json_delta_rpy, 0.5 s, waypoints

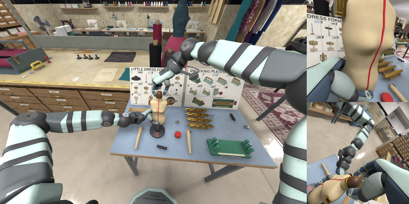R 490 7 327, 0 1 -100, -19 98 1, 17, tips 10 19 105, 16 61 105, 5 37 58, -8 35 52. L 489 3 141, -8 -84 -54, -100 10 -1, 55, tips 12 -9 104, 18 -78 107, 4 -74 105, -11 -74 102. Base. Head 5 44. Camera 136 7 620, 71 6 -70, 8 -100 0

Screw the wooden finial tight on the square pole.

{"right": {"position": {"x": 0.1, "y": 0.2, "z": 0.2}, "grip": 0.00, "thumb": {"thumb_x": -2.2, "thumb_y": 19.9, "thumb_z": -1.4}, "index": {"index_x": 4.9, "index_y": -19.4, "index_z": -3.5}, "middle": {"middle_x": 0.0, "middle_y": 0.0, "middle_z": -0.4}, "ring": {"ring_x": 0.0, "ring_y": 0.0, "ring_z": -0.3}}, "left": {"position": {"x": 1.0, "y": 0.0, "z": -0.3}, "rotation": {"roll": 0.0, "pitch": 0.1, "yaw": 0.0}, "grip": 0.50, "thumb": {"thumb_x": -1.8, "thumb_y": -12.4, "thumb_z": -1.1}, "index": {"index_x": -0.1, "index_y": 0.1, "index_z": 0.0}, "middle": {"middle_x": 0.2, "middle_y": 7.7, "middle_z": -0.9}, "ring": {"ring_x": 0.1, "ring_y": 1.2, "ring_z": 0.0}}, "base": {"forward": -0.1, "left": -0.2, "turn_left": 0.0}}
